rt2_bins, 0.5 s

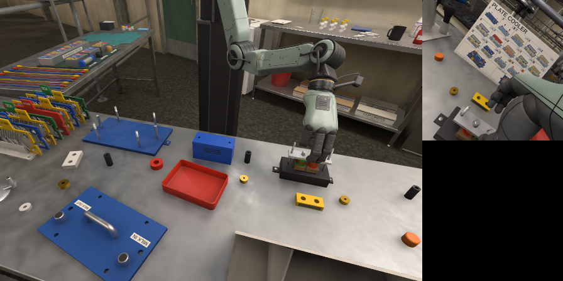R 550 389 119, 0 0 -100, 100 -4 0, 53, tips 20 20 149, 31 92 150, 8 92 150, -13 49 79. Camera 1079 192 518, -77 -16 -62, -21 98 2

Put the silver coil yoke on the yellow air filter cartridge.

0 124 127 121 128 128 126 144 128 130 128 127 126 128 128 126 128 128 128 128
